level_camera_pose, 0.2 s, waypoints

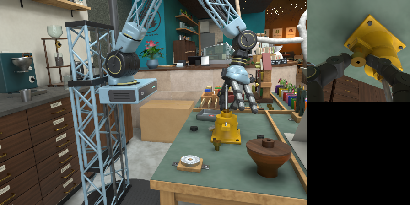R 297 242 938, -28 95 -13, 30 -4 -95, 24, tips 0 -26 176, 30 125 157, 0 22 178, -30 125 157. Camera 349, -1 21 98, 100 6 0
R574560485472595487530496405024t500500500i500500500m500500500r500500500

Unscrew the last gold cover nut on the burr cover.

R574560485487595472584496446007t500520492i500490508m500471487r500491507
